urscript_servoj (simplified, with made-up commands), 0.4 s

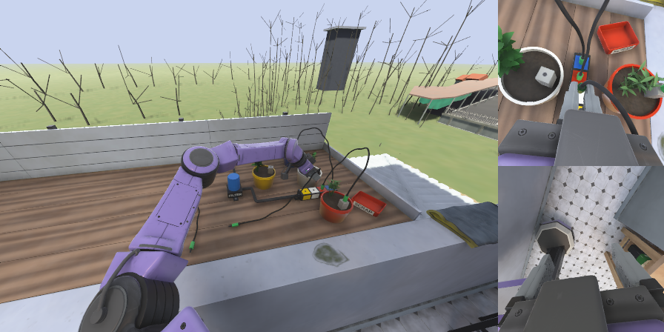R joints 159 -17 -58 79 72 -127 -4, 407 -423 374, 0 0 -100, 0 -100 0, 94. L joints 113 37 55 63 125 46 138, 745 229 119, 56 -43 -71, -61 -79 0, 12. Torso joints 732. Base. Head 41 33. Camera 117 59 549, 63 56 -54, 66 -75 0
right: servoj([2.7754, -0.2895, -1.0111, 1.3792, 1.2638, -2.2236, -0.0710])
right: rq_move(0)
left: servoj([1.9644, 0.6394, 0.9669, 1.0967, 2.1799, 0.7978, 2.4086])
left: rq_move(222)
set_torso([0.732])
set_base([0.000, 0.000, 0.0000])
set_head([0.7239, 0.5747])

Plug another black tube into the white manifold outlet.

left: servoj([1.8829, 0.6400, 0.9793, 1.0929, 2.1929, 0.7246, 2.3976])
left: rq_move(254)
set_base([0.000, 0.000, -0.0001])
set_head([0.7210, 0.5746])
